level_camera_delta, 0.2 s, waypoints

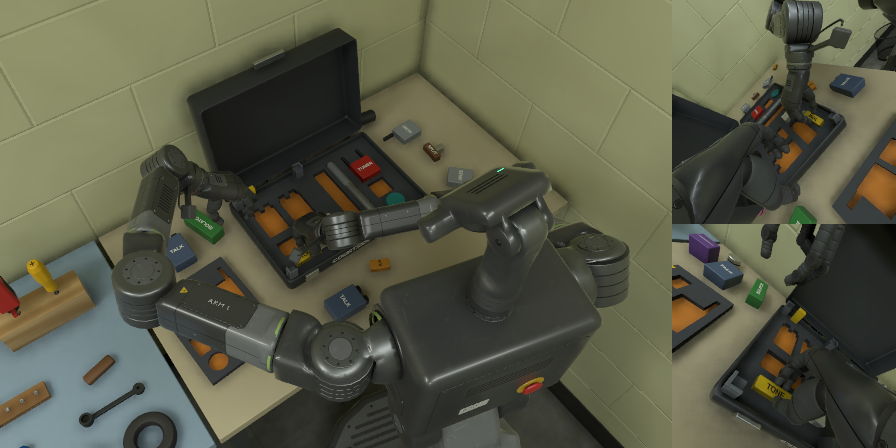R -62 1222 773, -1 100 1, -59 -1 81, 13, tips 15 33 124, 23 61 126, 7 61 125, -10 41 61, -22 40 56. L -227 1116 793, 0 100 0, -94 0 -35, 44, tips 15 -17 125, 24 -76 125, 6 -76 125, -10 -40 66, -22 -40 59. Base. Camera 1268, 0 82 57, 100 0 0

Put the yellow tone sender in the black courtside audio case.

R504496501500501499496t501501499i500502499m500501500r500500501l500500500 L499500501500499501513t500508500i500491500m500492500r500500500l500500499 B500500500
